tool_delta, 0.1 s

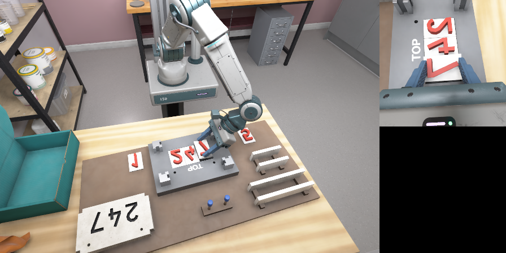R 55 623 444, -64 76 -13, -27 -6 96, 59. Base. Camera 702, 0 76 66, 100 0 0

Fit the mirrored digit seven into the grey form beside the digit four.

R499500502500500500490 B500500500
